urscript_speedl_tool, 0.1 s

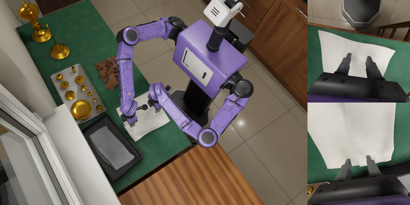R -51 1296 460, 0 100 -1, 53 -1 -85, 45. L 92 1297 550, 1 100 -1, 53 -1 -85, 45. Base. Camera 1335, 6 91 41, 100 -7 0

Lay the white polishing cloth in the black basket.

speedl(in_tool([0.001, -0.003, 0.003, 0.00, 0.00, 0.00]), a=5) # right
rq_move(132) # right
speedl(in_tool([0.003, -0.006, 0.000, 0.00, 0.00, 0.00]), a=5) # left
rq_move(132) # left
set_base([0.000, 0.000, 0.00])
